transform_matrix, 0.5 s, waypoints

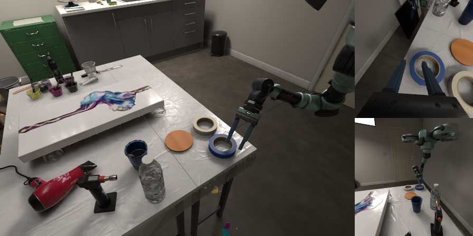R 340 71 792, 31 62 -72, 89 -45 0, 44. Camera 430 580 1349, 19 -73 -66, -97 -22 -4
matrix: 0.330 0.891 0.311 0.340 0.644 -0.453 0.616 0.071 0.690 -0.003 -0.724 0.792; gripper: 0.044

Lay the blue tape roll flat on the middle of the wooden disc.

matrix: 0.330 0.891 0.312 0.345 0.644 -0.454 0.615 0.078 0.690 -0.002 -0.724 0.763
